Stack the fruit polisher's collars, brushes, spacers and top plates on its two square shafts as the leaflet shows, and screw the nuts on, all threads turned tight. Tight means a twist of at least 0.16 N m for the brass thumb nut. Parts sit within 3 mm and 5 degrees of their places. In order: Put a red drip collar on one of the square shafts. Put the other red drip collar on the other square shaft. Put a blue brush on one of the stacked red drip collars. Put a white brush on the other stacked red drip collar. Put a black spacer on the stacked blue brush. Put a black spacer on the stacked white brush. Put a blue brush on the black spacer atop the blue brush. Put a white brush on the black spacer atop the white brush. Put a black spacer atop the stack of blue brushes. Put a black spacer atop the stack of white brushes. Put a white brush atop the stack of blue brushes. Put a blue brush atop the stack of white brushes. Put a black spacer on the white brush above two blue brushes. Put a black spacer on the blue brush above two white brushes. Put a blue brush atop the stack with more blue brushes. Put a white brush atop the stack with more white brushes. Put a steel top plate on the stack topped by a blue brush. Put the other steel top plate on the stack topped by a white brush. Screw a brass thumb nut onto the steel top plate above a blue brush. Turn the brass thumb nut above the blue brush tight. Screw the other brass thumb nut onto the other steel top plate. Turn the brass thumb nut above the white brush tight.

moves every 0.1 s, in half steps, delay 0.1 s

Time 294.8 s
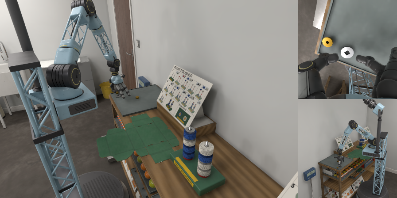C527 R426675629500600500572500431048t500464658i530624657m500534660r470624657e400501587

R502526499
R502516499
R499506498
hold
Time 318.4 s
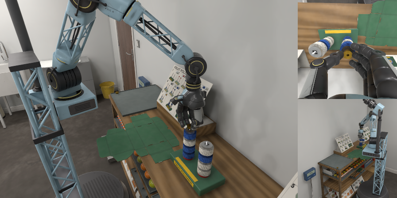C527 R548623431500600500464500593024t500477676i530517677m500523679r470517677e454487442

R500498500t500502499
hold
hold
Rt500503499
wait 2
R499500498500512500500t500506499i500499500m500493498r500499500
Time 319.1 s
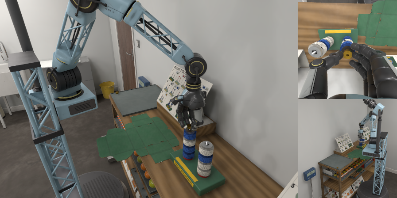C527 R548623431500600500464500593024t500476676i530518677m500523678r470518677e454487442

R499500498500528500500t500508498m500492498
R498500501500556500500i500498500r500498500
R497500499500580500500t500506498i500499500m500491498r500499500
R498500501498594501500t500505498m500492498
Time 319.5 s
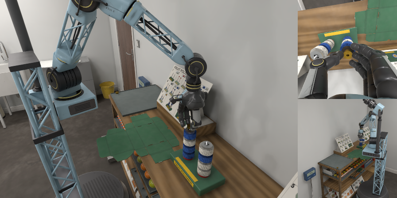C527 R548623431500600500485500599024t500477676i530517677m500524678r470517677e455486444

R498500501498596501500t500504499i500501500m500493498r500501500
R498500501500596500500t500503499
R498500501499596498500i500502500r500502500
R498500501498596501500t500503499
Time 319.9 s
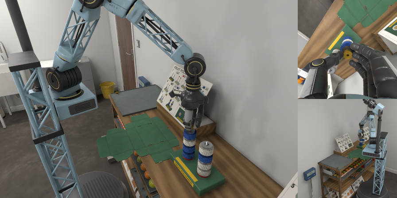C527 R548623431500600500552500585024t500477676i530517677m500524678r470517677e458485452

R499500503498596501500t500504499
R498500501498596501500t500505498i500499500m500492498r500499500
R498500501500596500500t500507498m500492498
R499500503500596500500i500498500m500491498r500498500
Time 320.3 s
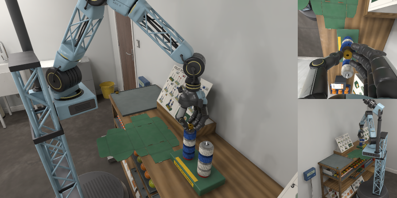C527 R548623431500600500595500530024t500476676i530519677m500524678r470518677e461484461

R499500503498594501500
R499500503498594501500t500506498m500492498
R501500502497596499500t500504499i500501500m500493498r500501500e511502531
R501500502499596498500t500503499
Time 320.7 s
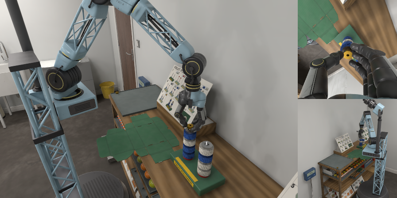C527 R548623432500600500592500461024t500477676i530517677m500524679r470516677e464484469

R501500502500596500500i500502500r500502500
R501500502500596500500t500502499m500494498
R501500502498596501500t500503499
R501500502500596500500t500505498i500499500m500493498r500499500
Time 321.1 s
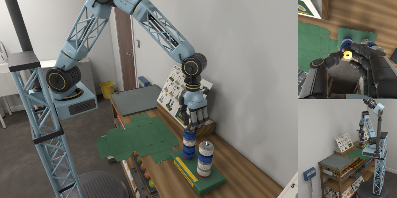C527 R548623432500600500536500407025t500476676i530519677m500524678r470518677e467485478

R501500502500596500500t500507498i500498500m500491498r500498500
R503500501500596500500t500507498
R503500501498594501500
R502500499498594501500t500506498m500492498
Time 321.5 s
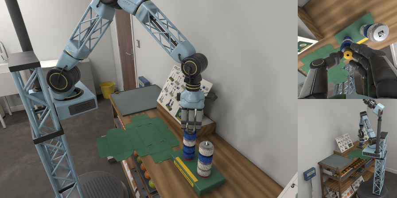C527 R548623432500600501466501406024t500477676i530517677m500524679r470517677e471488486

R502500499500596500500t500504499i500501500m500493498r500501500
R502500499499596498500t500502499r500502500
R499500498498596501500i500502500m500494498
R500500500498596501500t500502499
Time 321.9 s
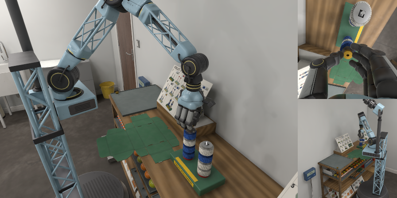C527 R548623432500600500418501443024t500477676i530517677m500524679r470517677e473490492

R502500499500596500500t500504499m500493498
R500498500500578500500t500506498i500499500m500491498r500498500
R500500500500540500500t500507498i500498500
hold
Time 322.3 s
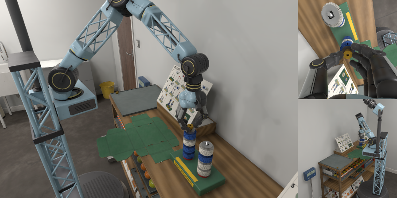C527 R548623432500600500400500510024t500477676i530518677m500524679r470518677e477495500

hold
R500498500500496500500t500504499m500494498
R500498500500494500500t500502499m500498499
R498500501500486500500t500499500i500501500m500501500r500501500
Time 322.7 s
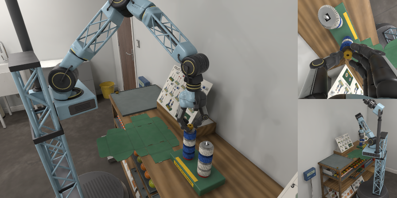C527 R548623432500600500400500510024t500477676i530517677m500524679r470516677e477495500

R498500501500474500500
R497500499500446500500t500499500i500502500m500501500r500502500
R497500499500420500500t500499500i500502500m500501500r500502500
R497498499500406500500t500497500i500504500m500503500r500504500
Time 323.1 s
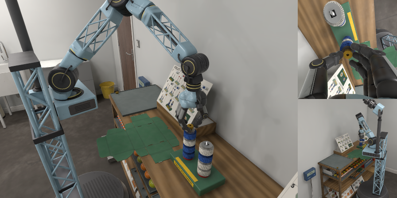C527 R548624432500600500401500488027t500475676i530518677m500525679r470517677e476493498

R498498501500404500500t500494499i500507500m500505499r500508500
R498498501502404499500t500494499i500507500m500503499
R499498498502404499500t500497500i500506501m500500499r500506501
R499500498500404500500
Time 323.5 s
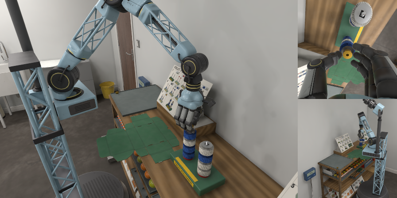C527 R548623432500600500439500421037t500470676i530525677m500529678r470525677e471488488

R500500500500404500500t500501500
R500500500500404500500t500501500m500499500
R499500498502404499500r500501500
R500498500503404501500
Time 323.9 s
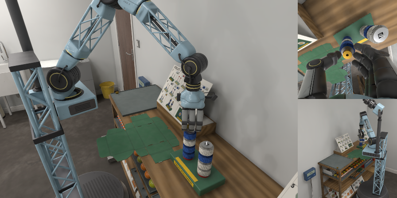C527 R548623431500600500506500400035t500470676i530527678m500528678r470527678e468486480

R501498502501404502500e483492456
R501500502500404500500
R500500500502404499500
R499500498502404499500
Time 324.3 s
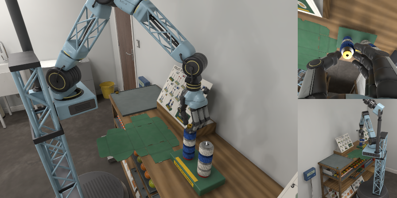C527 R548623432500600500563500422035t500470676i530527678m500528678r470528678e465485473

R500498500500404500500
R500500500500404500500
R500500500501404502500
R500500500501404502500
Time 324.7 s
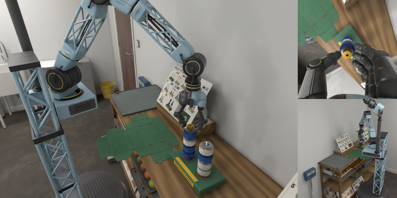C527 R548623432500600500600500492035t500470676i530527678m500528678r470528678e462484464

R500498500502404499500
R498498501502404499500
R497500499500404500500
R500502500500404500500
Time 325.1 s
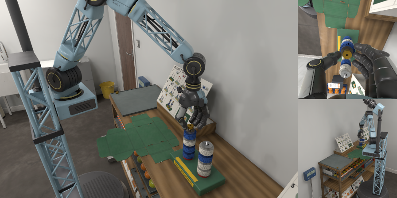C527 R548623432500600500585500552035t500470676i530527678m500528678r470528678e459484458

R501500502501404502500
R500498500501404502500
R498500501502404499500
R498502501502406499500
